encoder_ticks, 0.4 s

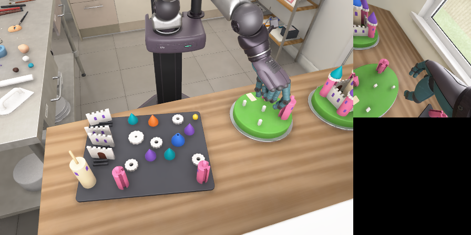R joints -7 36 19 71 1 38 -20, 651 261 173, 1 1 -100, 78 63 1, 46, tips 15 16 124, 24 77 125, 6 77 125, -10 40 66, -21 39 60. Torso joints 657. Camera 1131 -50 678, -65 5 -76, 9 100 -1
1963,2460,2265,2860,2059,2477,1820,46,15,16,124,24,77,125,6,77,125,-10,40,66,-21,39,60,657

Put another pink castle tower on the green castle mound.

2016,2448,2177,2879,2058,2449,1911,46,15,16,124,23,78,126,6,78,125,-10,40,65,-21,39,60,657
